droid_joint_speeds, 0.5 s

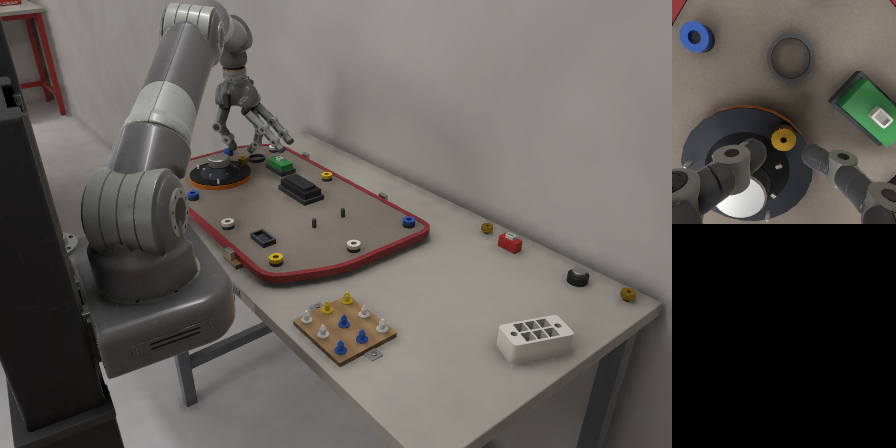R joints -55 58 8 49 -32 87 82, 452 625 962, 0 0 -100, 69 -73 0, 30, tips 0 -28 176, 30 125 157, 0 26 178, -30 124 157. Torso joints 762. Base. Camera -54 -757 1516, 43 76 -48, 86 -51 -2

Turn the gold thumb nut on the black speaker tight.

[-0.03, 0.02, -0.14, 0.05, 0.17, -0.11, 0.82, 0.80, 0.000, 0.000, 0.000, 0.000, 0.000, 0.000, 0.000, 0.000, 0.000, 0.000, 0.000, 0.000, 0.000, 0.000, 0.000, 0.000]
